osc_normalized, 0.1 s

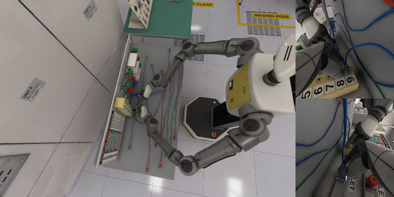R 765 30 829, 86 2 -50, -2 100 1, 0, tips 17 39 134, 18 61 136, 7 48 68, -11 46 60. L 765 161 813, 86 0 -50, 0 100 0, 0, tips 17 -41 134, 18 -63 136, 7 -48 68, -11 -46 60. Base. Camera 546 369 1877, 12 -29 -95, -98 -16 -7

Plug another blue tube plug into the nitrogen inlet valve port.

[0.000, 0.000, 0.000, 0.000, 0.000, 0.000, 1.00, 0.000, 0.000, 0.000, 0.000, 0.000, 0.000, 0.000, 0.000, 0.000, 0.000, 0.000, 0.000, 0.000, 0.000, -0.018, 0.000, 0.000, 0.000, 1.00, 0.000, 0.000, 0.000, 0.000, 0.000, 0.000, 0.000, 0.000, 0.000, 0.000, 0.000, 0.000, 0.000, 0.000, 0.000]
